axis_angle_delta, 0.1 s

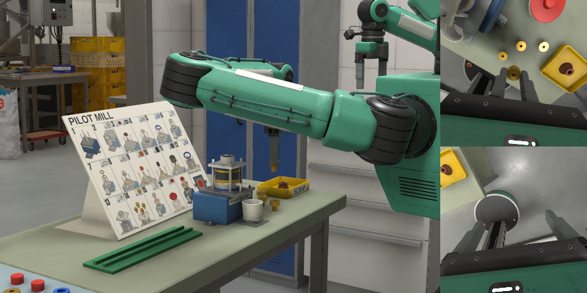R 417 -285 303, -1 0 -100, 0 -100 0, 110. L 454 113 131, 0 -1 -100, 58 -81 0, 24. Camera -549 1366 440, 68 -71 -17, -72 -69 0

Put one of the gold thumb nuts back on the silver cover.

right position: 0.0 0.0 0.0
left position: 0.3 3.8 3.7; rotation: 0.02 0.02 1.00 21.0; gripper: 0.0
